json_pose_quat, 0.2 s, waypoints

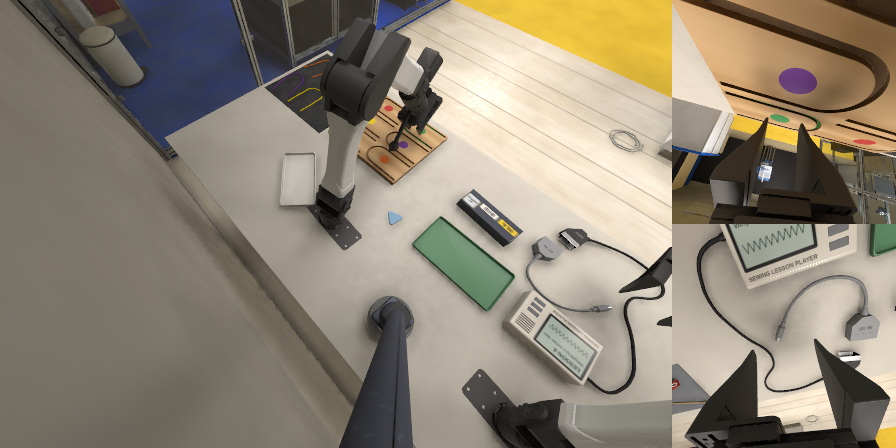R 401 -292 119, 0 3 -100, 2 100 3, 75. L 464 373 43, 62 0 -78, -11 99 -9, 40. Camera -122 48 623, 26 34 -90, 79 -62 0
{"right": {"position": [0.401, -0.292, 0.119], "rotation": [0.001, 0.009, 1.000, 0.013], "gripper": 0.075}, "left": {"position": [0.464, 0.373, 0.043], "rotation": [0.330, -0.065, 0.941, -0.025], "gripper": 0.040}}

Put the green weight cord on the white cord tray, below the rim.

{"left": {"position": [0.477, 0.376, 0.042], "rotation": [0.369, -0.064, 0.927, -0.017]}}
